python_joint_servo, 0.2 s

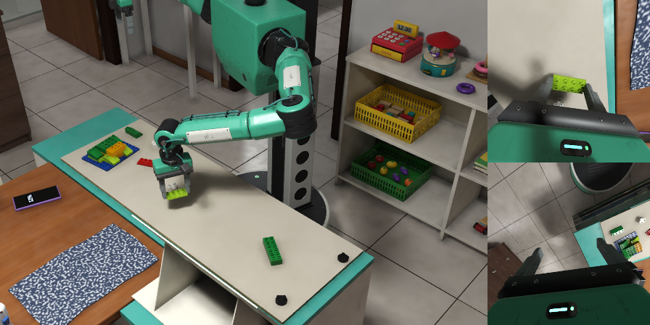R joints 110 77 -82 125 -70 109 -128, 403 -373 323, -1 0 -100, 0 100 0, 110. L joints 99 60 -111 105 90 -76 -56, 556 359 88, -1 1 -100, 99 -16 -1, 63. Torso joints 566. Base. Camera 1081 1679 1224, -40 -70 -59, -86 51 -1
right.servo_j([1.913, 1.341, -1.434, 2.183, -1.215, 1.908, -2.232])
right.gripper.move(0.110)
left.servo_j([1.719, 1.055, -1.944, 1.832, 1.573, -1.331, -0.971])
left.gripper.move(0.063)
torso.move(0.566)
base.move(0.000, 0.000, 0.000)

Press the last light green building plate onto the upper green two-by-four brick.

right.servo_j([1.918, 1.338, -1.430, 2.180, -1.209, 1.913, -2.231])
left.servo_j([1.711, 0.922, -1.928, 1.831, 1.586, -1.319, -0.747])
left.gripper.move(0.053)
torso.move(0.564)
